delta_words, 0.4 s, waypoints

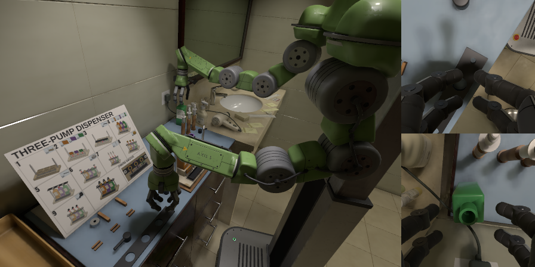R -76 470 1134, 0 100 0, -31 0 -95, 66, tips 18 -41 146, 18 41 146, -18 41 146, -18 -41 146. L -77 566 454, 0 100 1, 100 0 -3, 12, tips 18 14 146, 18 -14 147, -18 -14 146, -18 14 147. Base. Camera 650, 4 52 85, 100 -8 0

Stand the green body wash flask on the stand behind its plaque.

R down 55 near 1 ccw 1 open 1i500500500m500500500r500500500 L right 0 close 1t500500500i500499501m500500500r500500500 B500500500
